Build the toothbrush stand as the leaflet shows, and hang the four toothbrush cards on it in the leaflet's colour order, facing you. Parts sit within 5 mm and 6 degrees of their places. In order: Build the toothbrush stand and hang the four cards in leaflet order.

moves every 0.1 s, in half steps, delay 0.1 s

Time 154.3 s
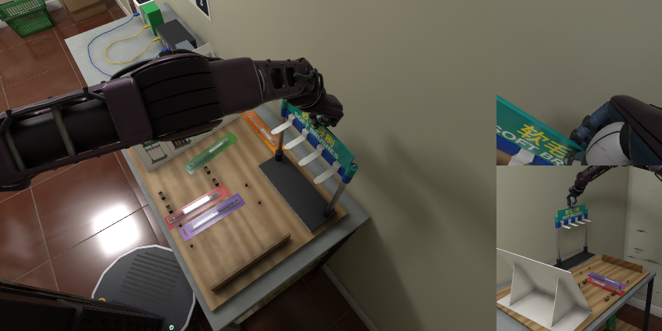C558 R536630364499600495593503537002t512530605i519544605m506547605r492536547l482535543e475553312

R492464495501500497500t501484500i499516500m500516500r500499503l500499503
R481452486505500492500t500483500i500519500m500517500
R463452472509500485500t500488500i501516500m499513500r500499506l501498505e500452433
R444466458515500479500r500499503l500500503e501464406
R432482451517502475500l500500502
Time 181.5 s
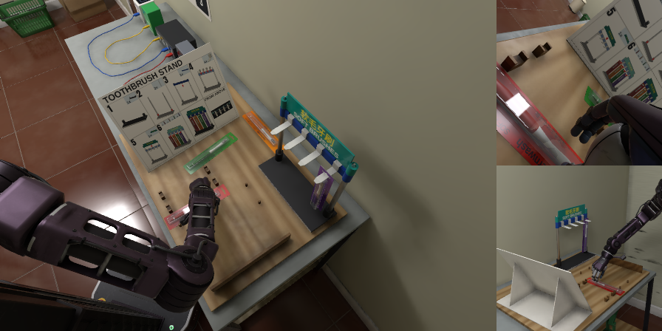C558 R452707350517598512444499583032t513518604i520563605m505563605r491533555l482533550e464623275

R498528501i500501500
R498516501
hold
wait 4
R497500499
hold
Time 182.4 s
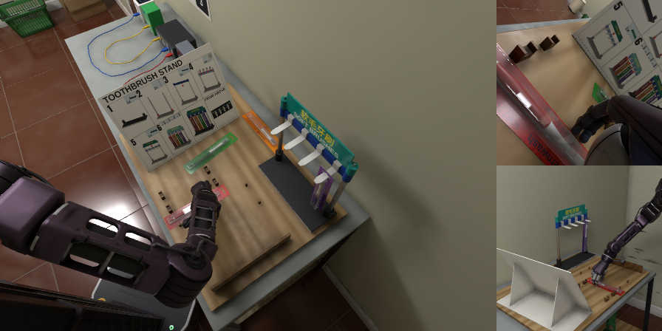C558 R453711350517598512444499583036t513515604i520564605m505564605r492534555l482533550e463625276

hold
Rt500505500i500495500m500495500
hold
Ri500495500m500495500
Rt500501500i500499500m500495500
Rt500499500m500495500
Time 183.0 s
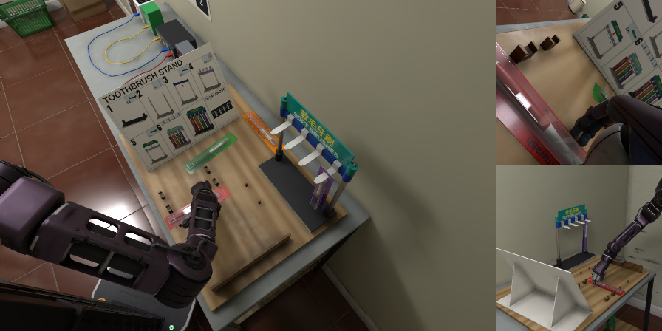C558 R453711350517598512444499583028t513518604i520560606m505557605r492534555l482533550e463625276

Rm500495500
Rm500495500
Rm500495500
Rm500495500
Rt500506499i500497499m500498498
